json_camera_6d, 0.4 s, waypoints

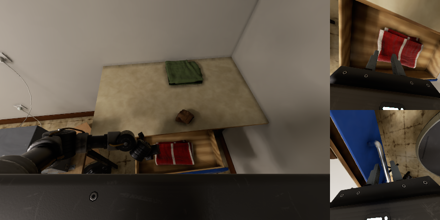R 106 429 790, -8 -22 97, 8 97 23, 30. L -64 241 795, 21 30 93, 96 -22 -15, 36. Base. Head 0 58. Camera 1626, 0 -53 -85
{"right": {"position": [0.106, 0.429, 0.790], "rotation": [0.993, -0.100, 0.061, 0.083, 0.969, 0.231], "gripper": 0.030}, "left": {"position": [-0.064, 0.241, 0.795], "rotation": [-0.159, -0.928, 0.337, 0.964, -0.220, -0.150], "gripper": 0.036}, "base": [0.000, 0.000, 0.000], "head": [-0.001, 1.014]}

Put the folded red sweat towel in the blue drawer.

{"right": {"position": [0.108, 0.436, 0.759], "rotation": [0.993, -0.099, 0.062, 0.083, 0.969, 0.231], "gripper": 0.034}, "left": {"position": [-0.086, 0.231, 0.764], "rotation": [-0.162, -0.936, 0.312, 0.970, -0.209, -0.125], "gripper": 0.036}, "base": [0.000, 0.000, 0.000], "head": [0.001, 1.013]}
